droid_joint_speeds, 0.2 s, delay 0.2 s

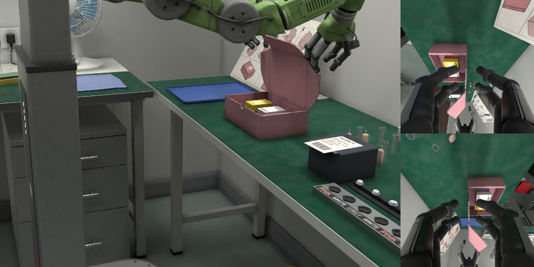R joints 10 16 42 55 95 -153 -115, 582 -170 972, 2 47 -88, -100 -2 -3, 32, tips 19 -23 147, 18 24 146, -18 24 147, -18 -24 146. L joints 10 7 61 41 84 -141 -125, 576 165 972, 4 -47 -88, 100 2 3, 32, tips 19 24 147, 18 -24 147, -18 -24 147, -18 24 147. Torso joints 737. Base. Camera -285 -1436 1281, 36 88 -32, 93 -37 2

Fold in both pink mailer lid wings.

[-0.09, 0.04, -0.30, 0.14, -0.30, 0.34, -0.27, 0.87, 0.000, 0.012, -0.008, 0.000, -0.014, -0.007, 0.000, -0.025, -0.010, 0.000, 0.023, -0.007, -0.09, -0.01, -0.25, 0.13, -0.22, 0.27, -0.23, 0.87, 0.000, -0.027, -0.002, 0.000, 0.029, -0.002, 0.000, 0.027, -0.002, 0.000, -0.026, -0.002, 0.000, 0.000, 0.000, 0.00]
